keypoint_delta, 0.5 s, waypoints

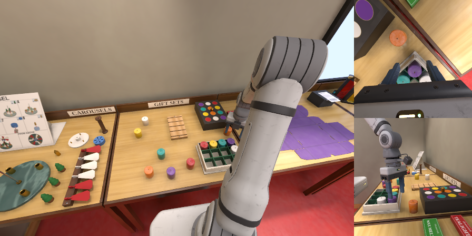R 307 613 520, 2 100 2, 87 -1 -50, 64. Base. Camera 705, 0 69 72, 100 0 0

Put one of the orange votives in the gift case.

R508513577492500489500501503 B500500500
